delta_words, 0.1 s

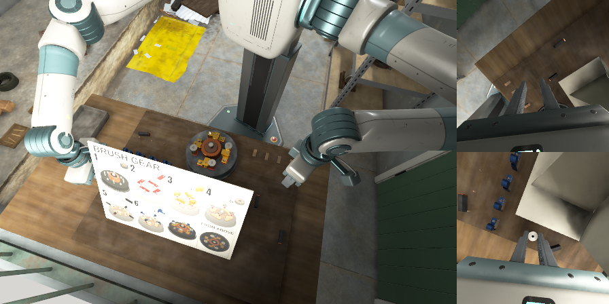R -370 709 236, 13 99 0, -4 0 -100, 23. L 202 584 198, 0 100 0, -70 0 -72, 33. Base. Camera 746, 3 90 43, 100 -3 0

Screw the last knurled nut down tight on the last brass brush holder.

R left 13 up 27 away 26 tipnear 3 ccw 11 close 23 L right 0
